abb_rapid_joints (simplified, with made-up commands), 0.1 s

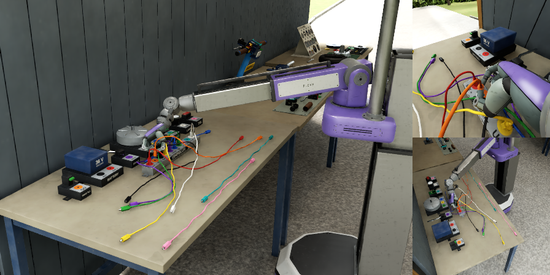R joints -19 79 306 44 -58 -11, 795 413 66, -40 50 -77, 87 48 -14, 0, tips 18 35 105, 22 58 104, 7 33 70, -7 29 63, -17 31 56. Torso joints 693. Base. Camera 108 1967 805, 27 -89 -37, -96 -29 1
MoveAbsJ [-18.7,79.3,306.3,43.9,-57.5,-11.5], v10, fine, tool0;
g_MoveTo 0.0;
Set_thumb [17.9,35.0,105.0];
Set_index [21.9,58.3,104.1];
Set_middle [6.8,32.6,69.7];
Set_ring [-7.5,28.7,63.4];
Set_little [-16.8,30.5,55.9];
Set_torso [693.3];
Set_base [0.0,0.0,0.0];

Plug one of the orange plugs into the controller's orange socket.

MoveAbsJ [-18.7,79.2,306.9,44.0,-57.4,-11.6], v30, fine, tool0;
Set_thumb [18.9,51.0,95.0];
Set_index [21.9,43.3,94.1];
Set_middle [6.8,32.7,69.3];
Set_ring [-7.7,28.8,62.6];
Set_little [-16.1,30.6,56.7];
Set_base [0.1,0.1,0.0];
